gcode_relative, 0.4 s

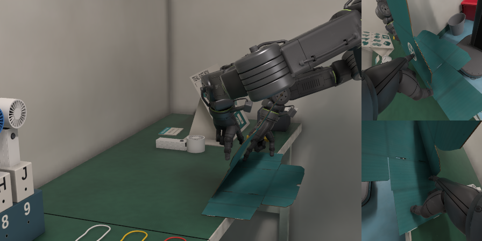R 413 -243 808, -17 -18 -97, 67 70 -25, 43, tips 20 20 105, 20 120 82, 4 30 61, -8 28 56, -17 28 52. L 414 150 924, 1 21 -98, 1 98 21, 51, tips 16 -13 105, 23 -124 77, 4 -30 61, -7 -28 56, -16 -28 53. Base. Camera -2 1522 1369, 36 -90 -24, -93 -37 -1

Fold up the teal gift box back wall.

T1 G91 G1 X0.0 Y0.0 Z0.0 A0.0 B0.0 C0.0 S27.8
T2 G91 G1 X-19.6 Y0.8 Z-19.5 A2.3 B0.2 C1.3 S52.6
T2 M100 (index) -0.9 -1.6 -2.3
